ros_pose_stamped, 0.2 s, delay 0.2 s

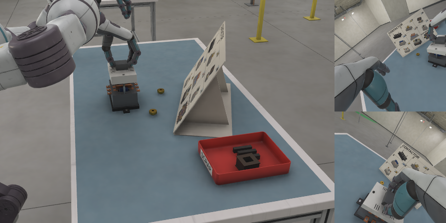R 594 287 160, 1 1 -100, 93 37 2, 38, tips 22 29 153, 33 87 155, 9 87 154. L 465 627 240, 0 0 -100, -100 0 0, 119, tips 21 14 152, 30 -130 154, 6 -130 154. Base. Camera 949 -972 676, -13 86 -49, 99 15 0
right_pose: {position: {x: 0.5937, y: 0.2867, z: 0.1597}, orientation: {x: 0.562, y: 0.827, z: 0.009, w: 0.001}}
right_gripper: {position: 0.0379}
right_thumb: {thumb_x: 0.0217, thumb_y: 0.0287, thumb_z: 0.1529}
right_index: {index_x: 0.0332, index_y: 0.0870, index_z: 0.1548}
right_middle: {middle_x: 0.0086, middle_y: 0.0870, middle_z: 0.1544}
left_pose: {position: {x: 0.4649, y: 0.6272, z: 0.2403}, orientation: {x: 0.707, y: -0.707, z: 0.000, w: 0.000}}
left_gripper: {position: 0.1190}
left_thumb: {thumb_x: 0.0214, thumb_y: 0.0135, thumb_z: 0.1519}
left_index: {index_x: 0.0299, index_y: -0.1296, index_z: 0.1536}
left_middle: {middle_x: 0.0058, middle_y: -0.1301, middle_z: 0.1545}
base: {forward: 0.0000, left: 0.0000, turn_left: 0.000}

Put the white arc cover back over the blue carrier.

right_pose: {position: {x: 0.5937, y: 0.2867, z: 0.1557}, orientation: {x: 0.563, y: 0.827, z: 0.009, w: 0.001}}
right_gripper: {position: 0.0235}
right_thumb: {thumb_x: 0.0237, thumb_y: 0.0564, thumb_z: 0.1457}
right_index: {index_x: 0.0317, index_y: 0.0722, index_z: 0.1514}
right_middle: {middle_x: 0.0081, middle_y: 0.0734, middle_z: 0.1500}
left_pose: {position: {x: 0.4649, y: 0.6271, z: 0.2403}, orientation: {x: 0.707, y: -0.707, z: 0.000, w: 0.000}}
base: {forward: 0.0001, left: -0.0001, turn_left: 0.000}
